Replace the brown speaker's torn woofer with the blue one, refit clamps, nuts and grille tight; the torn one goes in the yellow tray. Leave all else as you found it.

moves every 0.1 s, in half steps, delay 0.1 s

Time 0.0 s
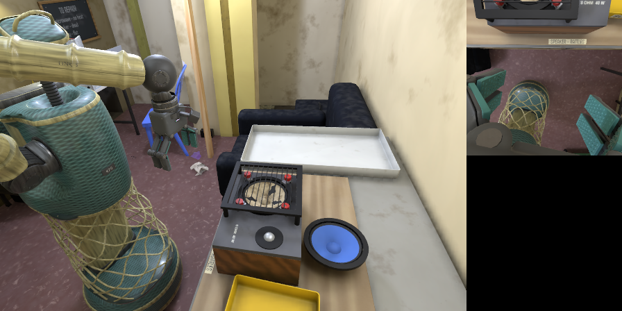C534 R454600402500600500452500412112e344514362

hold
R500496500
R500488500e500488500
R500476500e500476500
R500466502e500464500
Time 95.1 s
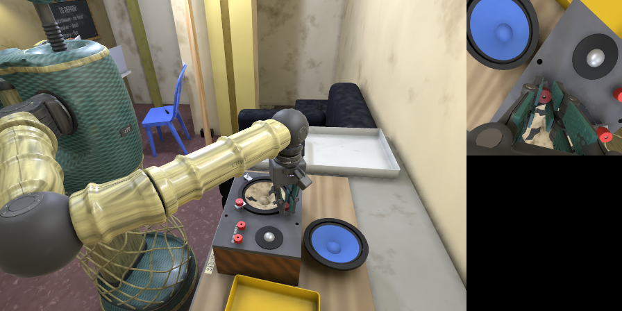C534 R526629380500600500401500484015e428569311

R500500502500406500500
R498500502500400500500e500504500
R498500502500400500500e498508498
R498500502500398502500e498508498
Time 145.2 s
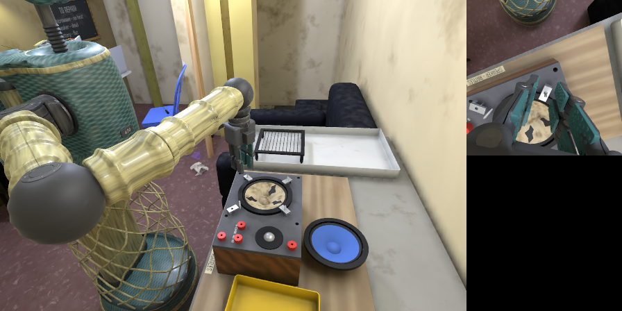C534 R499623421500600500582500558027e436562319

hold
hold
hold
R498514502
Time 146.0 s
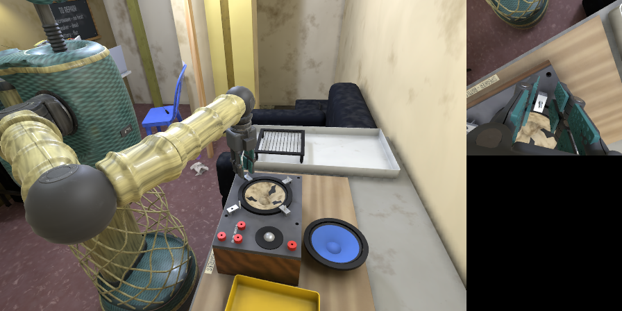C534 R499629423500600500584500554027e437564319

R500512500
hold
hold
R500500500500500498473
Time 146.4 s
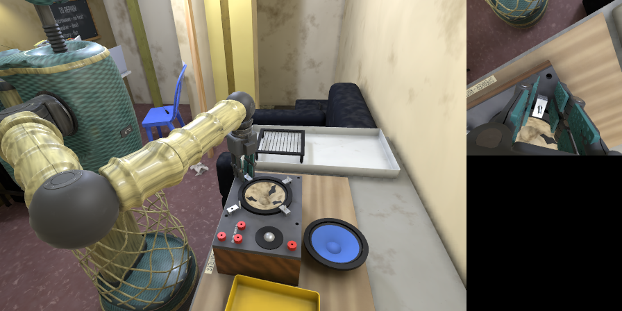C534 R499633422500600500584500554027e437567319

R500500500
hold
hold
hold
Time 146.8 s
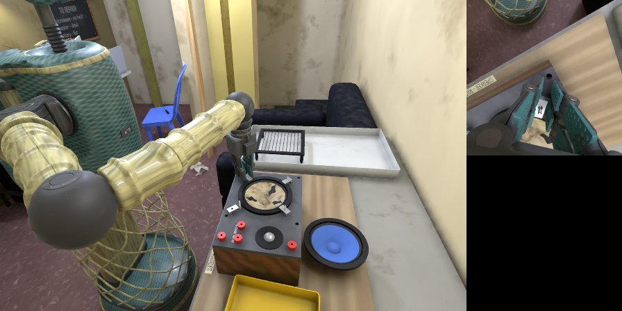C534 R499633422501600500584499554015e437566319

hold
R500480500
R498462502
R493452510e500480502
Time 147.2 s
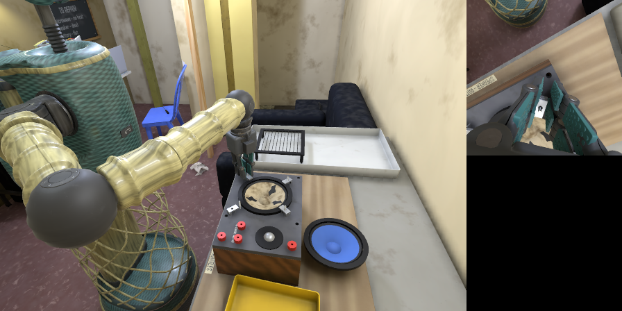C534 R499630422501600500584499554015e437566319

R489460519
R484490529502500502500
R482522531
R489540519e511522509
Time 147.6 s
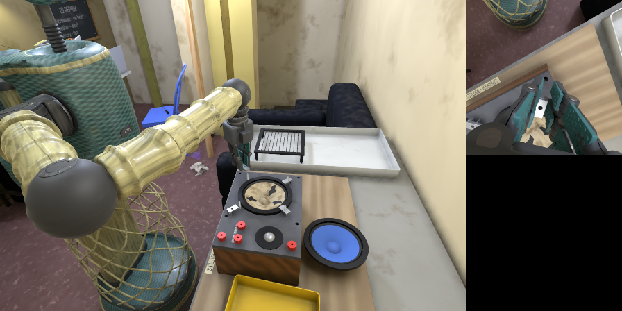C534 R496625426500600500584500554015e438562320

R495540508e506524502
R500526500e502518500
R500512500
hold
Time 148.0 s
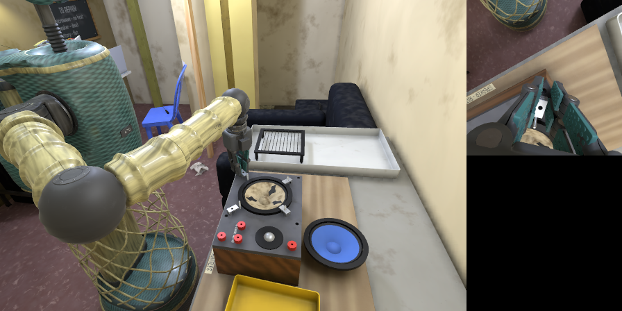C534 R495632428500600501584500554015e439566321

hold
hold
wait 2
R500500500500500500512
hold
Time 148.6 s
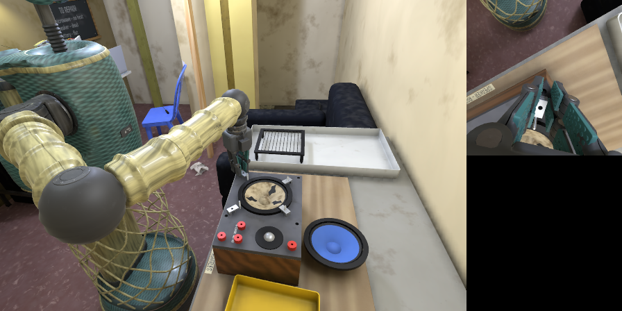C534 R495632428500600501584500554015e439567321

hold
hold
R498488502
R498466502
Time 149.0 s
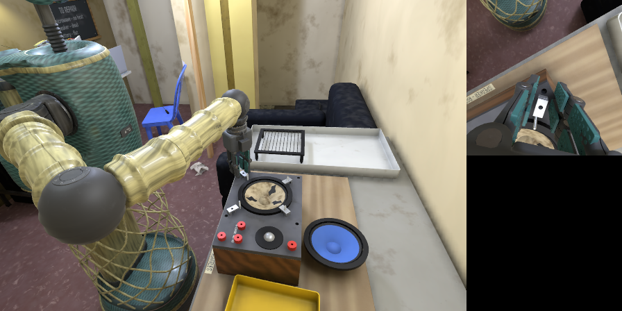C534 R495632428500600501584500554027e439566321

R512452497500518500500e500474504
R539452489500548500500e503474508
R566464479500576500500e507480511
R588480472500594500500e515488517
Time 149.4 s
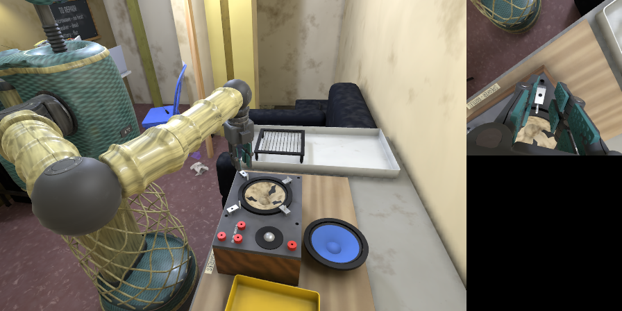C534 R501623426500600501595499532027e440561322

R599492469498604500500e520488524
R603500467498606500500e524490528
R603500467500606500500e524494528
R601500467500602500500e528498532
